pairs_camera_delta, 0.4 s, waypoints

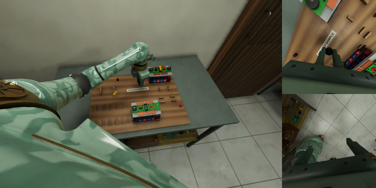R 526 310 347, 0 58 82, 84 44 -31, 110. L -4 -66 686, 0 56 83, 47 73 -50, 23. Base. Head 32 55. Camera 608, 0 -58 -82

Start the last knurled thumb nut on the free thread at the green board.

R: position x=+0 y=+0 z=+0 | L: position x=+61 y=+68 z=-96 rotation rx=-0.3 ry=-10.0 rz=-14.3 grip=-23 | base forward=+0 left=+0 turn_left=+0.0
